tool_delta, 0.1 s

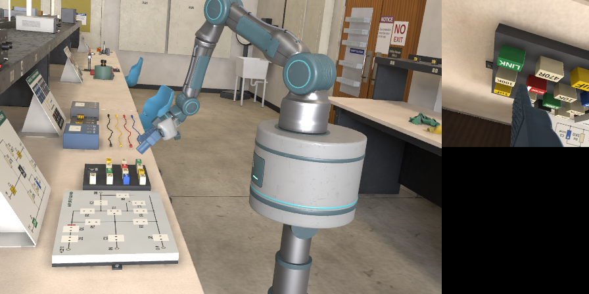R -258 497 1824, -65 75 -15, 22 0 -98, 90. Base. Camera 597, 2 24 97, 100 -9 0

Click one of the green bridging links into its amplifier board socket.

R503502503500500500460 B500500500
